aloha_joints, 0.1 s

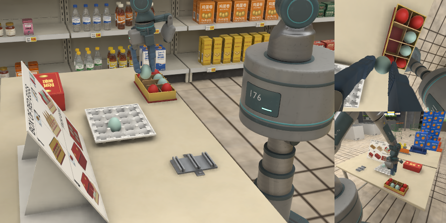R joints 44 37 109 -3 40 -108, 378 -344 121, -12 6 -99, -91 39 13, 38. Torso joints 256. Base. Camera 1330 829 673, -60 -67 -43, -76 65 2
[0.761, 0.653, 1.906, -0.058, 0.705, -1.881, 0.42, 0.256, 0.000, 0.000, 0.000]

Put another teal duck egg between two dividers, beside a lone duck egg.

[0.869, 0.668, 1.886, -0.091, 0.706, -1.963, 0.35, 0.256, 0.000, 0.000, 0.000]
